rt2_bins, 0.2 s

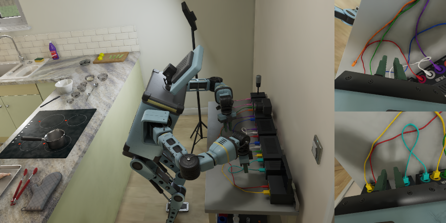R 531 -342 93, 13 0 -99, 0 100 0, 20. L 451 29 84, 5 -12 -99, 91 41 0, 20. Base. Camera 410 -1521 1239, -18 83 -53, 98 13 -13

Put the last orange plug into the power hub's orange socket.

0 128 128 128 128 128 128 208 108 88 126 126 129 89 210 128 128 128
